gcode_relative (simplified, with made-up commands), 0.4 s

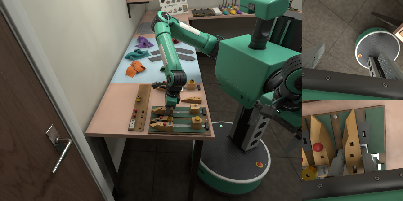R 539 -24 855, 22 -10 -97, -41 -91 0, 32. L 398 399 1058, 0 0 -100, 0 -100 0, 110. Base. Camera 828 599 1492, -25 -74 -63, -93 37 -7

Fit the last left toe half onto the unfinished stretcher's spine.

T1 G91 G1 X-0.1 Y1.0 Z-3.0 A0.0 B0.0 C0.0 S0.0
